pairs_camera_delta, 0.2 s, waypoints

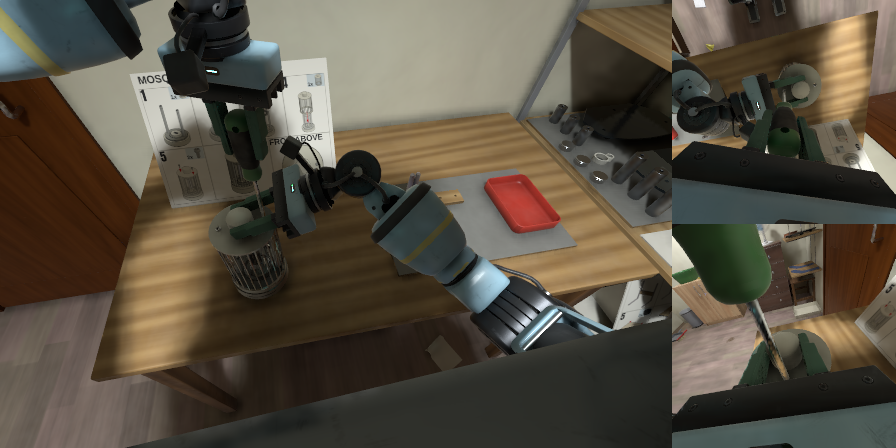R -159 -6 503, -93 33 13, -19 -77 61, 40. L -118 -101 396, -1 62 78, -97 -20 15, 33. Base. Head -12 52. Camera 1339, 0 -61 -79

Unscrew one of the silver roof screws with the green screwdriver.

R: position x=+0 y=+1 z=+0 rotation rx=+0.6 ry=+0.2 rz=-0.6 grip=-39 | L: position x=+0 y=+4 z=+5 rotation rx=+0.1 ry=-7.1 rz=-9.0 grip=-32 | base forward=+0 left=+0 turn_left=+0.0 | head pan=+0.5 tilt=-0.1
